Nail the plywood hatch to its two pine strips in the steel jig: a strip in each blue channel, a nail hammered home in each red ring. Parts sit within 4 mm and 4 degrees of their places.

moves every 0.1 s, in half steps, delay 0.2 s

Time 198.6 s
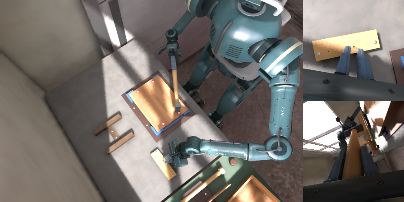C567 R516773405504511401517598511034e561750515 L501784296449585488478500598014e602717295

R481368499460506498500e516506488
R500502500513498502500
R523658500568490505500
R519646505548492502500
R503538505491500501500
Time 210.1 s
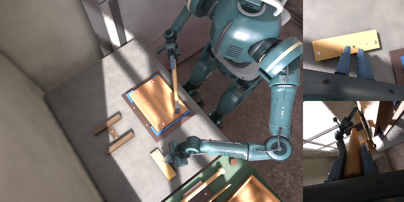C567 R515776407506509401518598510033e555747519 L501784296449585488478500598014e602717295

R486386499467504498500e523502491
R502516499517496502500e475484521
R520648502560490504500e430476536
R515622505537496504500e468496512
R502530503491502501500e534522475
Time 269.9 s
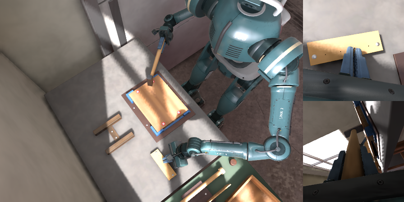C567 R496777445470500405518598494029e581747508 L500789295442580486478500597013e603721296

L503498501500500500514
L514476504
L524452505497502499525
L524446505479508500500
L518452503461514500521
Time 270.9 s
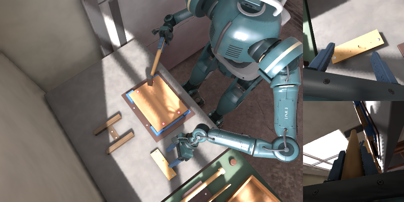C567 R496777445470500405518598494029e581747508 L505776296438567459494548588074e608719295

L493484500437522499513
L494484501437522499500
L493484504438522501512
L493484504438520501500
L493486504440520500506
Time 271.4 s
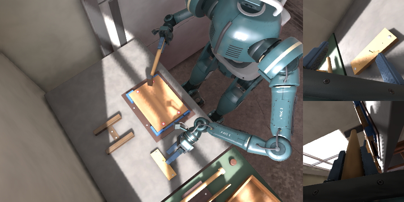C567 R496777445470500405518598494029e581747508 L503772296427536442508589546104e605723297

L489498502453516499500
L486510496468512500500
L486518492482506501500
L488522491
L493516495
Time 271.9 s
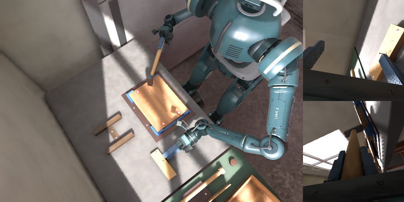C567 R496777445470500405518598494029e581747508 L500772296420514442511599509110e603726298

L497506499
hold
hold
L494500494
L489500488
L487498489498500501500
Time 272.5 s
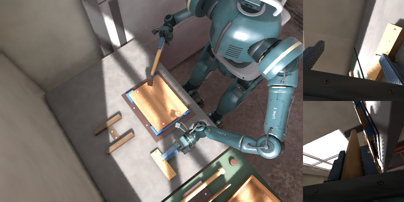C567 R496777445470500405518598494029e581747508 L499775295420513442511599508110e601728299

L488498491496500505500
L489494493
L487490489497500506500
L487486489495500507500
L487480489493500508500
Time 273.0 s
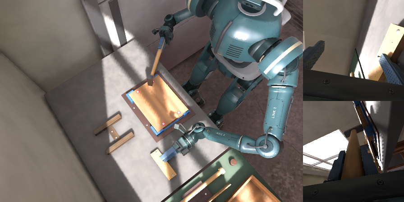C567 R497777445470500405518598494029e581747508 L498775294420512442510599507110e600728299

L487478489
hold
hold
hold
L486480487494498510500
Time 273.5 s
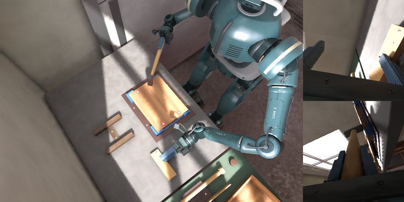C567 R497777445470500405518598494029e581747508 L497774294419512442510599507110e600727299

L486478487493498511500
hold
hold
L487480485492498509500
L488480484490498506500
L491480480489496504500
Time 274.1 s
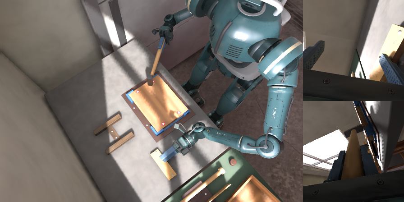C567 R497777445470500405518598494029e581747508 L497774294419512442510599506110e600728299

L494480478487496505500
L495480475487496505500
L497482474487494505500
hold
hold
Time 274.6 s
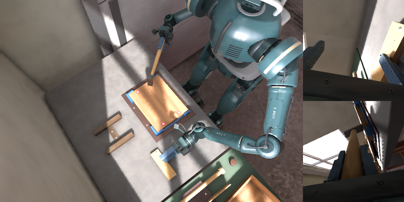C567 R496777445470500405518598494029e581747508 L498774293420512441513599503110e600727299

hold
L494486485495498507500
L497490488500498507500
L499496491503500505500
L503500494504500502500
L505502493502500503500
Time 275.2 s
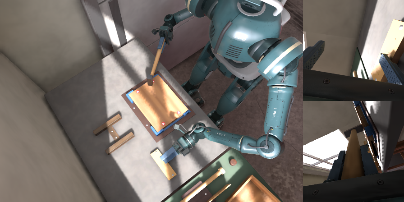C567 R496777445470500405518598494029e581747508 L498774293420513441512599505110e601727299

L503504494502500503500
L498506492
L490504494503502501500
L489500502504502502500
L492496507503502505500e491496501
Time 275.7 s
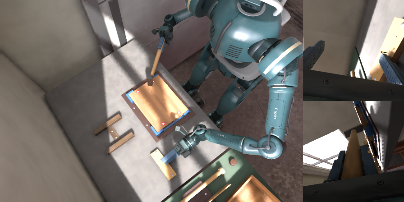C567 R496777445470500405518598494029e581747508 L498775291420513442511599508110e601727299

L492494509503502505500
L488490511505502504500
L487486514504502507500
L486482515505504509500
L487484517
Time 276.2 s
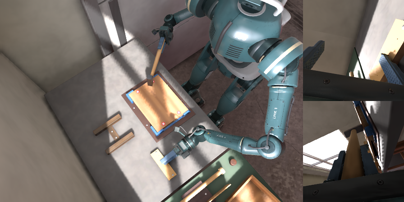C567 R496777445470500405518598494029e581747508 L498774291420513442509599510110e601726299

hold
hold
hold
L491494512502504503500
L495498507500502500500
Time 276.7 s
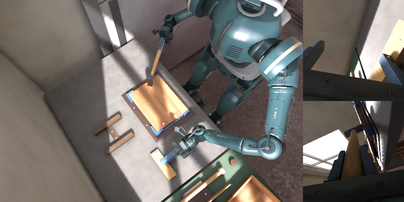C567 R496777444470500405518598495029e581746508 L498774290420513442509599510110e601726298

L503502505499502498500
L507506505499500498500
L509506511
L506502515500500500500
L496502514
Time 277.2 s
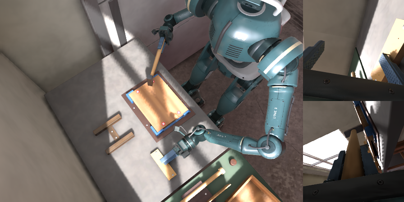C567 R496777445470500405518598494029e580747508 L498774291420513442511599508110e601726299

L487502510
L484500500498500504500
L485496495
L486490492497500506500
L486484492
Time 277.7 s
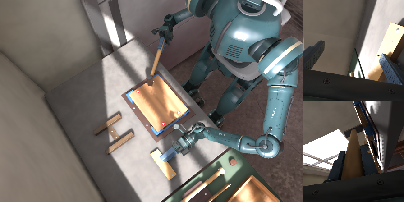C567 R497777445470500405518598494029e581746508 L498775294420512442510599507110e599727300

L486478492495500507500
L486472492494500510500
L487474489
hold
hold
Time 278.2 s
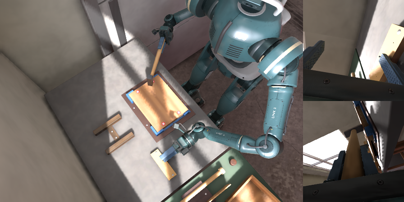C567 R497777445470500405518598494029e581746508 L497774294420512442510599507110e600727299

L487476489
L486474487493500511500
L484472488
hold
L484470488
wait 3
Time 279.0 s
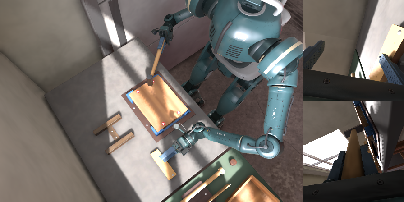C567 R496777445470500405518598494029e581746508 L497774294419513442511599507110e600727299

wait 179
L486470487
L487468489
hold
hold
L488466491
hold
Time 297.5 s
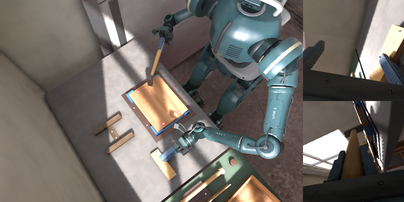C567 R496777445470500405518598494029e581746508 L497774294419512442510599507110e600727299

hold
hold
hold
hold
hold
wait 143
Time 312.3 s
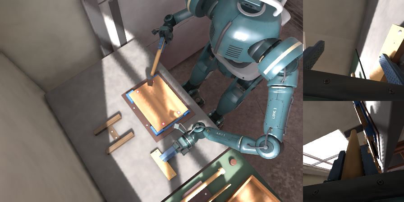C567 R496777445470500405518598494029e581747508 L497773294419512442510599507110e600727299

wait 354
L487466489
hold
hold
hold
hold
hold
hold
hold
hold
hold
hold
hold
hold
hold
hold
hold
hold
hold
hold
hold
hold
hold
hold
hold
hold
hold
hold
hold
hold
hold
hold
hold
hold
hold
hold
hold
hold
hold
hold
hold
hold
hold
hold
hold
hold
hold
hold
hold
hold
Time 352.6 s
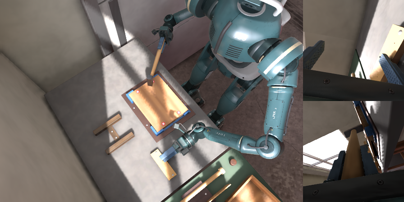C567 R496777445470500405518598494029e581747508 L497773294419513442510599507110e600727299

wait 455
L488466491
hold
hold
hold
hold
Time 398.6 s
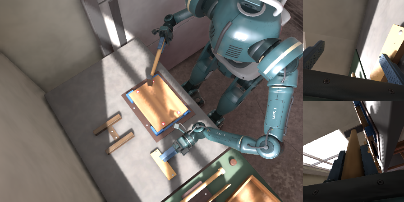C567 R496777444470500405518598494029e581747508 L497773294419512442510599507110e600727299

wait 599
L488466491
hold
hold
hold
hold
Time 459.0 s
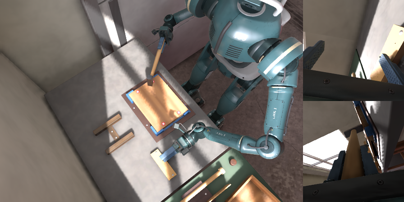C567 R496777444470500405518598494029e581747508 L497773294419512442510599507110e600726299

hold
hold
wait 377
L488468491493500508500
hold
hold
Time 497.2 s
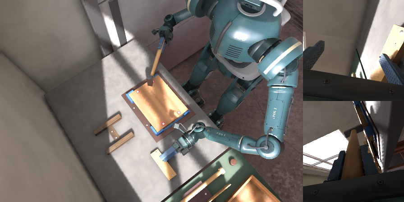C567 R496777444470500405518598494029e581747508 L497773294419512442510599507110e600726299

L490468490493498511500
hold
hold
hold
hold
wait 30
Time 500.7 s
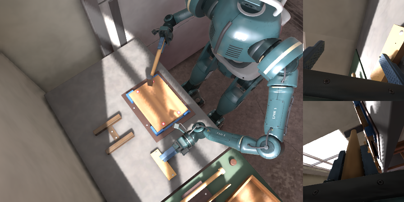C567 R496777444470500405518598494029e581747508 L497773294419513442511599507110e600726299

hold
hold
hold
hold
hold
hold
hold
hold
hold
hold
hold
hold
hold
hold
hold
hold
L488468491
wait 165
L488466491
hold
hold
hold
hold
hold
hold
hold
hold
hold
hold
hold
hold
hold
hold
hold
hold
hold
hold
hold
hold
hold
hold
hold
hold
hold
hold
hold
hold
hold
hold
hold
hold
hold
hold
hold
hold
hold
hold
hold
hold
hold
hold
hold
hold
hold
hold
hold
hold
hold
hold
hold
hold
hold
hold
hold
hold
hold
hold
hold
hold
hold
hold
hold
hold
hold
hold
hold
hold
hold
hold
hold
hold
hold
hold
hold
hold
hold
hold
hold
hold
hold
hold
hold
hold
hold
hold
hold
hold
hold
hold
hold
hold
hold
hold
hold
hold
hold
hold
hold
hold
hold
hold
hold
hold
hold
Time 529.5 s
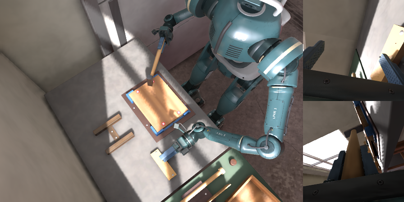C567 R496777444470500405518598494029e581747508 L497773294419513442511599507110e600726299

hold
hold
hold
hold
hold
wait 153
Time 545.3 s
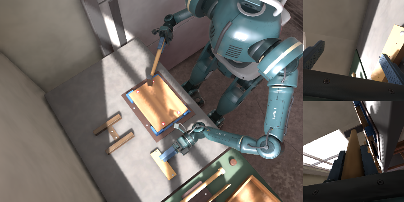C567 R496777445470500405518598494029e581747508 L497772294419513442511599507110e600726299

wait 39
L492478493495500507500
L495486496496500505500
L499494498497500502500
L506498503500500500500
L521490513504498502500
L534480522507496505482
L527492519527488514500
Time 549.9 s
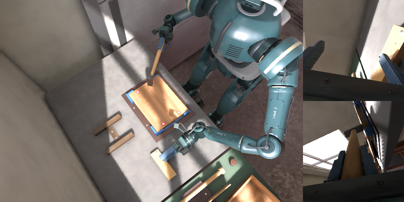C567 R496777445470500405518598494029e580747508 L498772295419514442512599508110e602726298

L513512506551480524470
L505522501560476528500
L503522501562476527472
L503524501563476528500e503514505
L504524502563476528473
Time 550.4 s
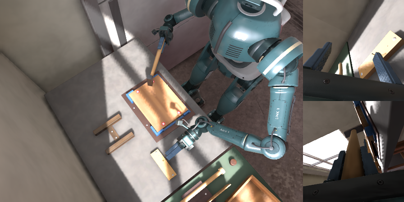C567 R496777445470500405518598494029e581747508 L503773297426524437491589545075e605730300

L504524502562476527500
L504522502562476527475
L502524503563476528500
L500524504560476528480
L498524501556478525500
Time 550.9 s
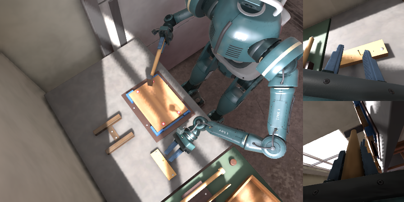C567 R496777445470500405518598494029e581747508 L504780298431542441458543580030e608733301

L495524499547482521495
L486526492528490512500
L481526488510496506500
L485516490
L495506496
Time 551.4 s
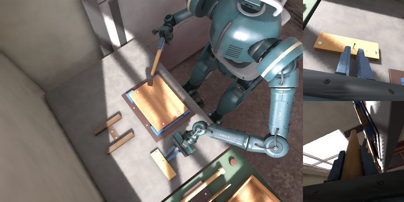C567 R496777445470500405518598494029e581747508 L502787297431552450442501581013e608737303

hold
hold
L496500498
L494502494
L495504496
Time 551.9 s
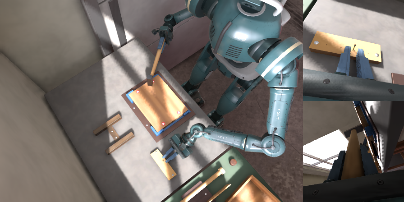C567 R496777445470500405518598494029e581747508 L501788296431552450441500581013e608737303

L496506498
hold
hold
L500502500499500498487
hold
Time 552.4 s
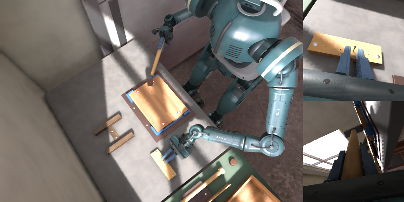C567 R496777445470500405518598494029e581747508 L500789295431552450441500581013e607738304

hold
hold
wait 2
L499500498
L496496498
L495494496
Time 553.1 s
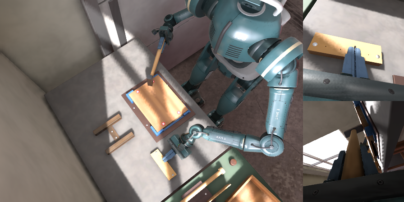C567 R496777445470500405518598494029e581747508 L500789295431552450441501581001e607738304

L493492495
hold
hold
L494488494
L495486496
